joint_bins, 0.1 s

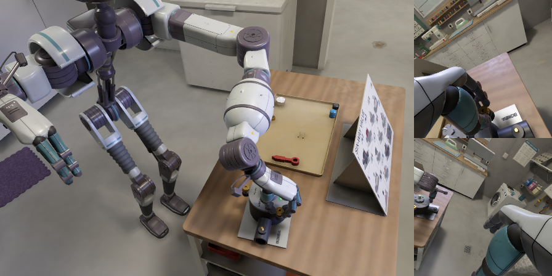R joints 103 94 -42 126 -88 87 -146, 495 -455 1293, 0 0 -100, 100 0 0, 119, tips 21 -14 152, 30 130 154, 6 130 155. L joints 109 12 -98 77 50 -86 100, 859 -64 920, 0 1 -100, -87 -50 0, 16, tips 22 -39 153, 34 -75 154, 9 -76 154. Torso joints 464. Base. Camera 1124 -569 1795, -52 49 -69, 76 64 -12

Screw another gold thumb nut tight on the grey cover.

128 128 128 128 128 128 128 255 128 128 128 128 128 128 128 128 128 128 128 128 128 128 129 127 3 128 128 128 128 128 128 128 128 128 128 128 128 128
